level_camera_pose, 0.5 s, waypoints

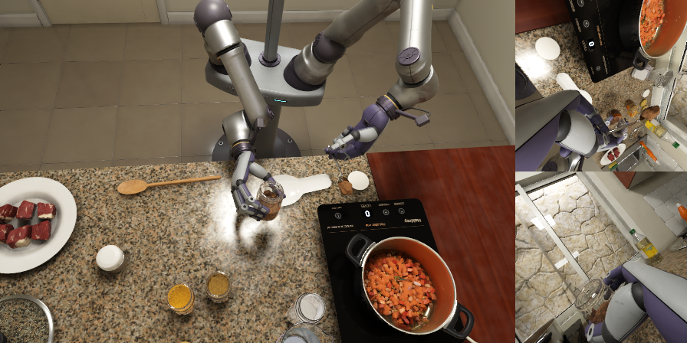R 79 786 329, 72 15 -68, -63 -25 -73, 53, tips 16 14 137, 25 83 138, 6 85 138, -15 89 134. L 220 692 425, -90 -5 -43, -2 -99 16, 0, tips 16 -45 136, 23 -59 137, 6 -59 138, -11 -28 71. Camera 945, 5 88 47, 100 -6 0
R520697332572515432437475427053t500500500i500500500m500500500r500500500 L555673356410495457498401516000t500500500i500500500m500500500r500500500

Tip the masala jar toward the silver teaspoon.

R529709324558524422420499440038t501517498i499490498m500494498r500499500 L566677339423495437495401515000t500490496i499507497m500502499
